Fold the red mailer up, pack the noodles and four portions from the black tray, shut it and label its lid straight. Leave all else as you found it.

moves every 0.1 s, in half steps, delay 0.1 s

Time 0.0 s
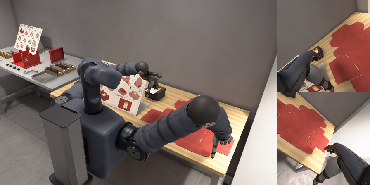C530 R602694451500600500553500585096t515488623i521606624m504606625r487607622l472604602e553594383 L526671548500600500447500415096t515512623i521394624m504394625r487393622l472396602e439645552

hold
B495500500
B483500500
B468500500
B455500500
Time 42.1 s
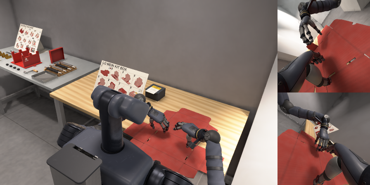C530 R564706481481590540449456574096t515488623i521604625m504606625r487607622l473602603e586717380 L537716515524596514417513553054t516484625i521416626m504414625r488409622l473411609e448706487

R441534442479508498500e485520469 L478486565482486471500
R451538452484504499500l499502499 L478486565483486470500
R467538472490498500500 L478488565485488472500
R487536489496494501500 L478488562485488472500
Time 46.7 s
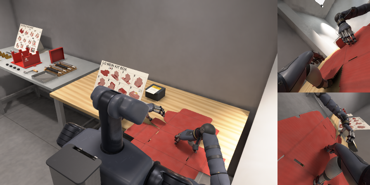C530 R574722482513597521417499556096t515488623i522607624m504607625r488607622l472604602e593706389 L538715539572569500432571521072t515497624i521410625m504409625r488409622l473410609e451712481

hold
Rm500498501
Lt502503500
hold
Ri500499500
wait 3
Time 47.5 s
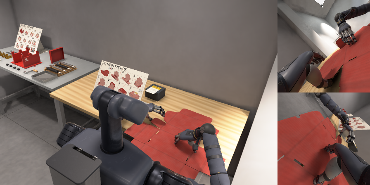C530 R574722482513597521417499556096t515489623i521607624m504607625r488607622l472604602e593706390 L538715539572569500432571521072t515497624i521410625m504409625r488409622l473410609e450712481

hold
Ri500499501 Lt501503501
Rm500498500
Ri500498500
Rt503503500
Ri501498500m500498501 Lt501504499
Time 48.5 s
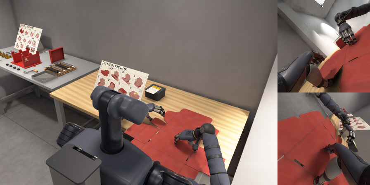C530 R573722482513597521417499556096t515489622i521606624m504606625r488607622l472604602e593706390 L539714539572569499432571521073t515499625i521412625m504410625r488412622l473413610e451712481

Ri501490503 L522470489t503456493i499521498m500512499
Ri501490502 L522472489t500509499i500493500m500498500r500497500l499495499
Ri501490502 L523472488t499526501r500497500
Ri500489503m500501500 L527476483t499535501l499495499
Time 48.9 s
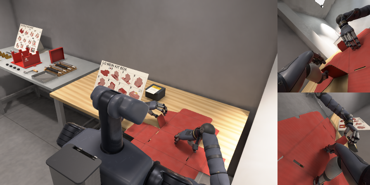C530 R573722482513597521417499556096t516489622i521604624m504604626r488607622l472604602e593706390 L543707536572569499432570521042t516477624i521422625m504417625r488413622l473414610e453711482

Ri500488503 L530482481t500521498l500497499
Ri500487503m501502499 L534486478t500511498
L535490477t501503499e509502496
Rt502504501i501488503m500501500 L537498476t501498500e501498502
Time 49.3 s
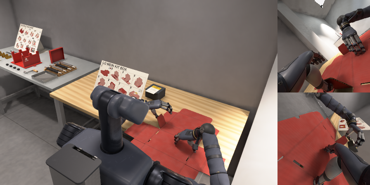C530 R573722482512597521417498556096t515489622i520603625m504606625r488607622l472604602e593706390 L550703532572569499432570521078t514506622i521413625m504413625r488412622l473410609e455711481

L537506476501502502500t502495501e502496503
L537512476501504504500t502493501
L535518477501504504500t502492501
L532522479501504504500t501492501e505496504
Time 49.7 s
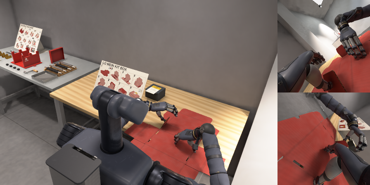C530 R573722482512597521417498556096t515489622i520603625m504606626r488607622l472604602e593706390 L557704526570571498431569523073t515501623i521413625m504413625r488412622l473410609e457710481

L529526482501504504500t501493500e499494506
L522526486501504504500t501494500
L519528489502504503500t501495500
Ri502488503 L516528491502504503500
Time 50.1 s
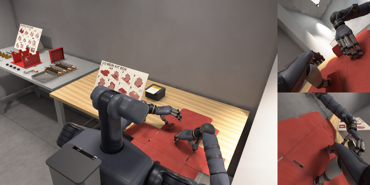C530 R573722482512597521417498556096t515489622i521603625m504606626r488607622l472604602e593706390 L562709522568573497430566526065t516493624i521413625m504413625r488412622l473410609e458710482

L513526493501504504500
L509520496501504504500t500499501
L506514498501504504500t500500501
L504512499501504504500t500501501
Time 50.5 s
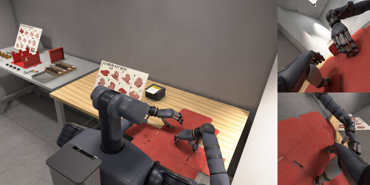C530 R573722482513597521417498556096t516489622i521603625m504606626r488607622l472604602e593706390 L564713521566575496429564529062t516490624i521413625m504413625r488412622l473410609e460709481

L504512499501504504500t500503500
L504510499502504506500t500504500
L506510501501504504500t500505500
L502502503501504504500t500506500
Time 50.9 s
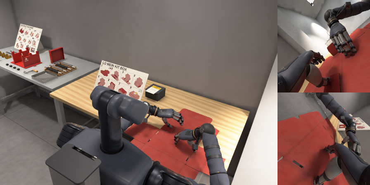C530 R573722482513597521417498556096t516489622i521603625m504606626r488607622l472604602e593706390 L564714520563578495427561532061t515489624i521413625m504413625r488412622l473410609e461708482

L498490504501506504500t500507500
L490476510
Rt501503501 L482464516500504500500t501504500
L482470516
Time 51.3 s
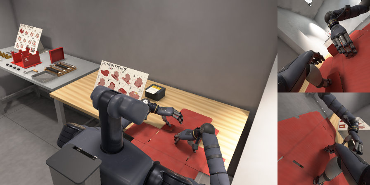C530 R573722482513597521417498556096t516489623i521603625m504606626r488607622l472604602e593706390 L563710521561579493427559535067t515495624i521413625m504413625r488412622l473410609e462705484

L491486509500502500500
L500498503
Rt501503500 Lt500499500
hold
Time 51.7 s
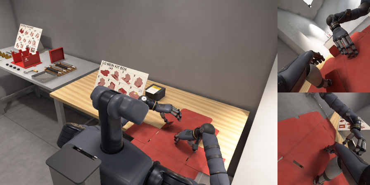C530 R573722482512597521417498556096t516489623i521603625m504606626r488607622l472604602e593706390 L561707523561579493428559536069t516497624i521413625m504413625r488412622l473410609e461703486

Lt500498500
hold
L504504502t500498500
Lt499497500
hold
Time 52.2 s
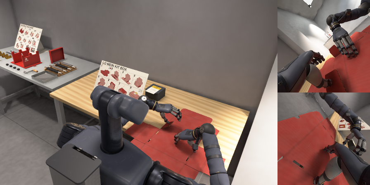C530 R573722482513597521417498556096t516490622i521603625m504606626r488607622l472604602e593706390 L561707523561579493428559536067t515495624i521413625m504413625r488412622l473410609e461703486

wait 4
Lt501499500
hold
hold
hold
Lt501500500
hold
Rt500502501
hold
Ri501489502 Lt501501500
hold
Lt500501500
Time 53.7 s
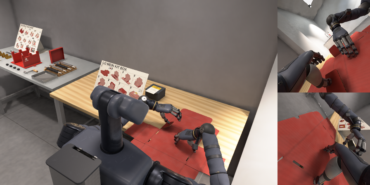C530 R573722482512597521417498556096t515490623i521602625m504606626r488607622l472604602e593706390 L561707523561579493428559536065t515493624i521413625m504413625r488412622l473410609e461703486

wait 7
Rt501502500
hold
hold
hold
hold
hold
Lt499501500
hold
hold
hold
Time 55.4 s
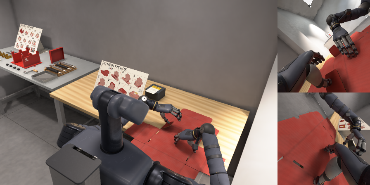C530 R573722482512597521417498556096t515490622i521603625m504606626r488607622l472604602e593706390 L561707523561579493428559536066t515494624i521413625m504413625r488412622l473410609e461703486

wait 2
L485476493
L466452483t500500501
L445458461499494506500t501499500
L434480439495490511500
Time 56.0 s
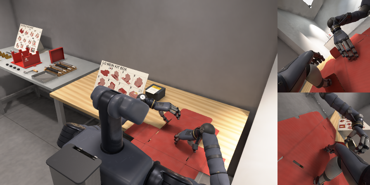C530 R573722482512597521417498556096t515490622i521603625m504606626r488607622l472604602e593706390 L557702521561579493428559536067t514495625i521413625m504413625r488412622l473410609e457704487

L432502426495488514500
L432516423493488515500
L434524422493488515500
L434526422493488515500
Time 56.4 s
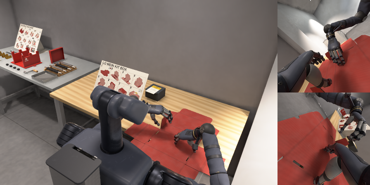C530 R573722482512597521417498556096t515490622i521603625m504606626r488607622l472604602e593706390 L542701506554584496420553528066t515493624i521413625m504413625r488412622l473410609e439712482

L434526419494486516500
L434524419494486516500
L434524422494488516500
L435526424493486515500
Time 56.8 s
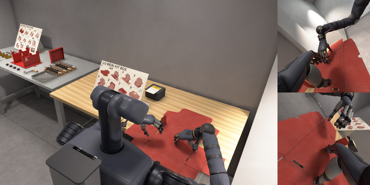C530 R573722482512597521417498556096t515490622i521603625m504606626r488607622l472604602e593706390 L527706489545589498412544517066t515493624i521413625m504413625r488412622l473410609e422717475

L445534427494482509500
L458544432496478501500
L481552450497474490500
L501554467499472481500
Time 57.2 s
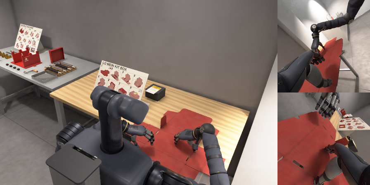C530 R573722482512597521417498556096t515490622i521603625m504606626r488607622l472604602e593706390 L514713472540592500408540502066t515493624i521413625m504413625r488412622l473410609e406720463

Ri502488503 L513552481501472477500
L516546488502472476500
L517528500506474474500
L521510509508478470500
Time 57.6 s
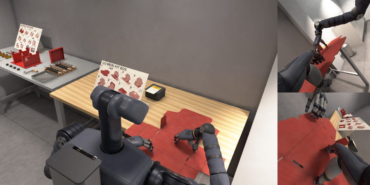C530 R573722482512597521417498556096t515490622i521603625m504606626r488607622l472604602e593706390 L516724467553584510418554484066t515493624i521413625m504413625r488412622l473410609e401727438

L524500517509482469500
Rt502502501 L524496520509484471500
L515486514506490481500
L507478507501496494500
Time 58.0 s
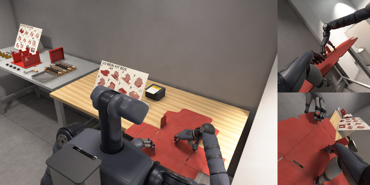C530 R573722482512597521417498556096t515490622i521603625m504606626r488607622l472604602e593706390 L521724471568569524435572477066t515493624i521413625m504413625r488412622l473410609e403730424

Rt502502500 L507474503497500510500
L510470503496504518500e547520513
L512464506494504522500e559520534
L514462509492506523500t499498500e565516559
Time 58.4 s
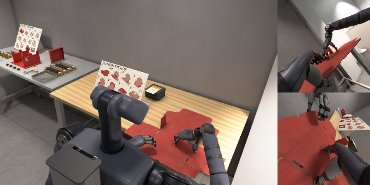C530 R573722482512597521417498556096t516489622i521602625m504606626r488607622l472604602e593706390 L522718472565572524432570476068t516496624i521413625m504413625r488412622l473410609e409733424

L519462513492512523500t498496500
L522462516492520520500
L524466520494528519500t498493501
L525470521496532518500t498492501
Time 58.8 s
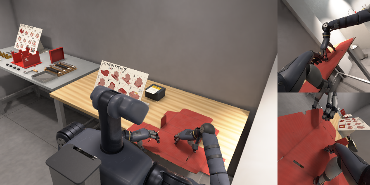C530 R573722482512597521417498556096t516490622i521603625m504606626r488607622l472604602e593706390 L525711473555582514420557479070t516498624i521413625m504413625r488412622l473410609e421734440

L528474525498532518500t498491501
L529478526500532517500
L528482529500528510500t498492500
L529486533498520501500t497492500
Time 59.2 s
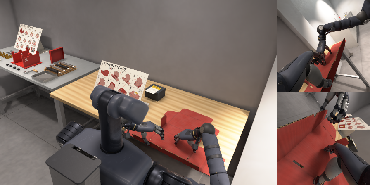C530 R573722483513597521418498557096t516490622i521603625m504606626r488607622l472604602e593706390 L530706477545589501411545498068t516496625i521413625m504413625r488412622l473410609e430727463

L528494536499516498500
L528500536500516497500
L526506533500516497500t496491500
L525512531500514497500e523492511
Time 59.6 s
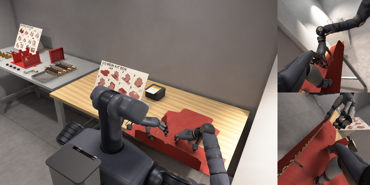C530 R573722483513597521418498557096t516490622i520602625m504606626r488607622l472604602e593706390 L535704483545589495411545510067t516495625i521413625m504413625r488412622l473410609e435722471

L523514528500512497500
L519516523499512496500
L514516519499508498500t495494499
L511516515499506498500
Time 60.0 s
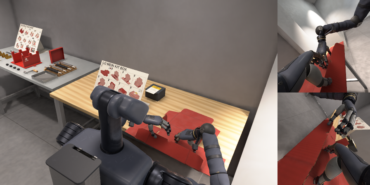C530 R573722483513597521418498557096t516490622i520602625m504606626r488607622l472604602e593706390 L539706488545589490413547518063t517491625i521413625m504413625r488412622l473410609e439720473

Ri503490502 L507512510t494497499
Lt495499499
Lt494500500
Lt494501500
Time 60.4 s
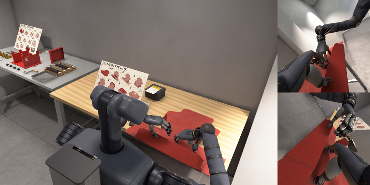C530 R573722483513597521418498557096t516490622i520602625m504606626r488607622l472604602e593706390 L540707489546588488414547520062t516489624i521413625m504413625r488412622l473410609e440720474

Ri504489503 Lt494502500
Lt493502500
Lt493503500
Ri504490502 Lt493504500
hold
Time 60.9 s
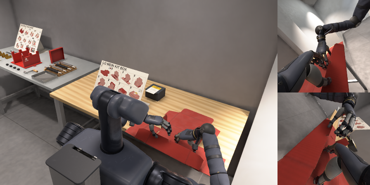C530 R573722482513597521418498557096t516490622i521601626m504606626r488607622l472604602e593706390 L540707489546588488414547520062t516490625i521413625m504413625r488412622l473410609e440720474

Lt493505499
Lt493506499
hold
Lt492507499
hold
Rt502501500 Lt492507499
Lt492508499
hold
Lt492509499
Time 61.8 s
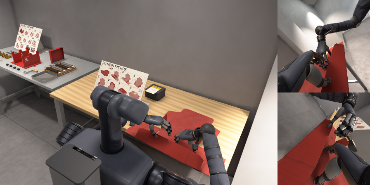C530 R573722482513597521418498557096t516490622i521602625m504606626r488607622l472604602e593706390 L540707489546588488414547520064t515491624i521413625m504413625r488412622l473410609e440720474

hold
hold
Lt493508498
hold
